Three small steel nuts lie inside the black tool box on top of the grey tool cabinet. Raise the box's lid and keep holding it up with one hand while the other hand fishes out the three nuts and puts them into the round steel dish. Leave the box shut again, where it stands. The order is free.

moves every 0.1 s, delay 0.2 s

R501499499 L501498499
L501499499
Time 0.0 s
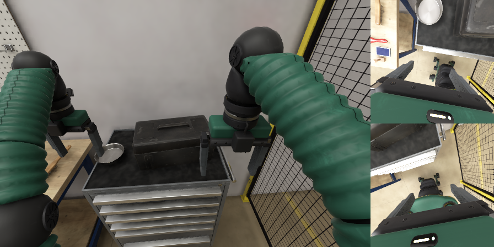C534 R526579311500600500600500500110e546550246 L417590338500600500600500500110e439560273

hold
Re500496498 L501499498e502494496
Re501492496 Le502490495
R501499498e501490495 Le502488494
Re501490494 Le502487494
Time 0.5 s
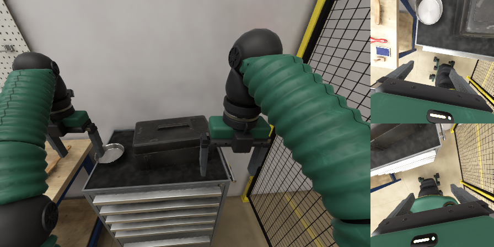C534 R526580311500600500600500500110e546550245 L417592338500600500600500500110e440560272

Re501488494 Le503485494
Re501486494 Le503483494
Re501485493 L501499499e503482493
Re501484493 Le502481493
Re501482493 Le502479494
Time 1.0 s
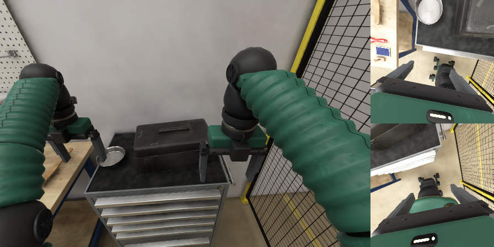C534 R526587311500600500600500500110e547549242 L417598338500600500600500500110e441558269

Re501481493 Le502478494
R501499499e501480493 Le502477494
Re501479494 Le502477495
Re501478494 Le502476496
Re500478494 Le502476496
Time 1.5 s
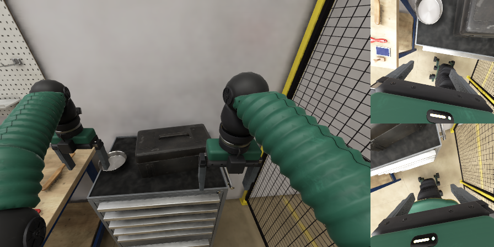C534 R526597311500600500600500500110e547549239 L417608338500600500600500500110e442556265

Re500478495 Le501477497
Re501479496 Le501478498
Re501479497 Le501478499
Re500479498 Le500478499
Re500479498 Le500478500
